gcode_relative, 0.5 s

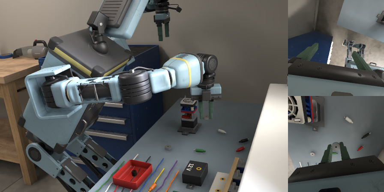R 595 -43 106, 0 0 -100, 97 24 0, 25. L 309 417 342, 0 0 -100, 0 -100 0, 110. Base. Camera 783 -1174 599, -34 88 -33, 94 33 -9

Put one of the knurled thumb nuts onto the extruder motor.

T1 G91 G1 X-21.4 Y23.3 Z63.4 A0.3 B0.2 C57.5 S19.3
